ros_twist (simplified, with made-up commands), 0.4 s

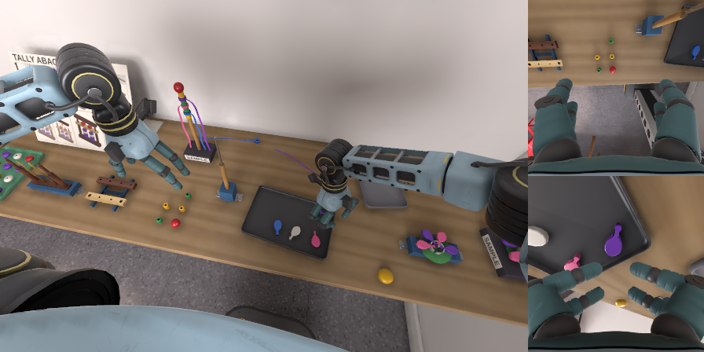R 436 -107 36, -21 -24 -95, 76 -65 0, 30, tips 19 -23 109, 19 23 109, -19 23 109, -19 -23 109. L 348 324 243, 0 0 -100, 0 -100 0, 112, tips 19 66 131, 19 -66 131, -19 -66 131, -19 66 131. Base. Camera 124 20 645, 55 14 -82, 24 -97 0

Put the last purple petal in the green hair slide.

right_twist: {linear: {x: 0.001, y: 0.002, z: -0.008}, angular: {x: 0.00, y: 0.00, z: 0.02}}
right_gripper: {position: 0.030}
right_thumb: {thumb_x: 0.000, thumb_y: 0.000, thumb_z: 0.000}
right_index: {index_x: 0.000, index_y: 0.000, index_z: 0.000}
right_middle: {middle_x: 0.000, middle_y: 0.000, middle_z: 0.000}
right_ring: {ring_x: 0.000, ring_y: 0.000, ring_z: 0.000}
left_twist: {linear: {x: 0.000, y: -0.001, z: 0.000}, angular: {x: 0.00, y: 0.00, z: 0.00}}
left_gripper: {position: 0.112}
left_thumb: {thumb_x: 0.000, thumb_y: 0.000, thumb_z: 0.000}
left_index: {index_x: 0.000, index_y: 0.000, index_z: 0.000}
left_middle: {middle_x: 0.000, middle_y: 0.000, middle_z: 0.000}
left_ring: {ring_x: 0.000, ring_y: 0.000, ring_z: 0.000}
cmd_vel: {linear: {x: 0.000, y: 0.000}, angular: {z: 0.000}}
